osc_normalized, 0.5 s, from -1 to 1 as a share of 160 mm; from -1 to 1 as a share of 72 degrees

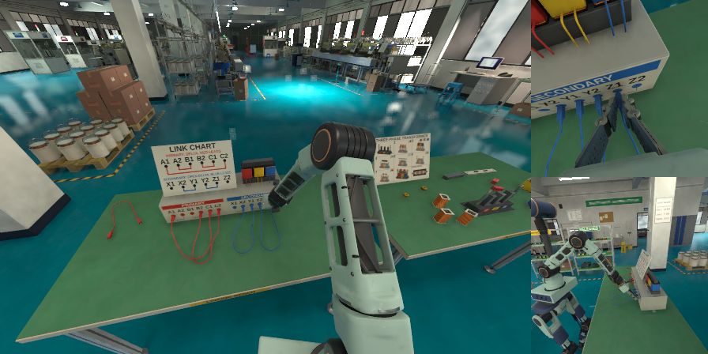R 647 183 67, 57 17 -81, 28 -96 -1, 12. Base. Camera 5 143 752, 79 7 -61, 9 -100 0

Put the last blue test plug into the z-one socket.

[0.093, 0.025, 0.002, 0.000, 0.000, 0.000, 1.00, -0.002, -0.001, 0.000]
